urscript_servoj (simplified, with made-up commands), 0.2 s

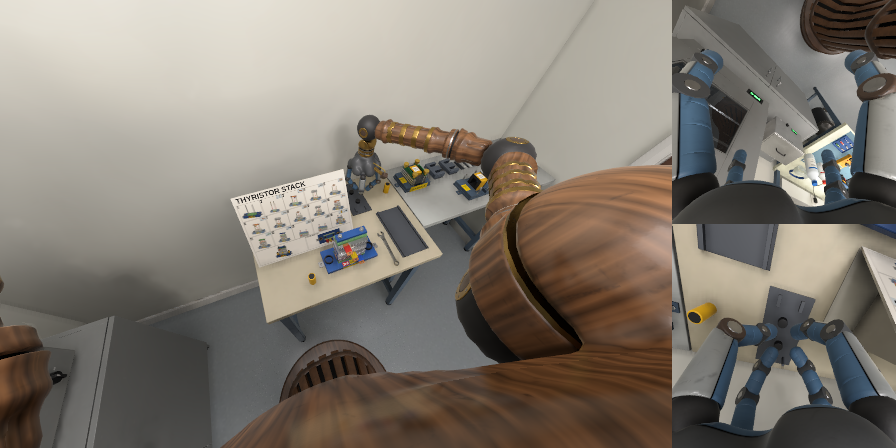R joints 57 77 -99 88 78 -81 -27, 715 -399 125, -1 0 -100, 50 87 0, 33, tips 0 -27 179, 26 0 179, 0 26 179, -26 0 179. L joints 7 110 59 143 -126 -91 -66, 128 526 514, 0 0 -100, 0 -100 0, 195, tips 0 110 179, 110 0 179, 0 -110 179, -110 0 179. Torso joints 475. Base. Head -22 55. Camera 104 -28 849, 53 -22 -82, -38 -93 0
right: servoj([0.9962, 1.3492, -1.7331, 1.5292, 1.3590, -1.4100, -0.4789])
right: rq_move(212)
right: set_thumb([0.000, -0.027, 0.179])
right: set_index([0.026, 0.000, 0.179])
right: set_middle([0.000, 0.026, 0.179])
right: set_ring([-0.026, 0.000, 0.179])
left: servoj([0.1227, 1.9279, 1.0363, 2.4940, -2.2036, -1.5825, -1.1478])
left: rq_move(0)
left: set_thumb([0.000, 0.110, 0.179])
left: set_index([0.110, 0.000, 0.179])
left: set_middle([0.000, -0.110, 0.179])
left: set_ring([-0.110, 0.000, 0.179])
set_torso([0.475])
set_base([0.000, 0.000, 0.0000])
set_head([-0.3848, 0.9583])

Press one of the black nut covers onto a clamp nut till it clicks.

right: servoj([0.9686, 1.3205, -1.7560, 1.4708, 1.3343, -1.3701, -0.6546])
set_base([0.000, 0.000, 0.0001])
set_head([-0.3832, 0.9588])
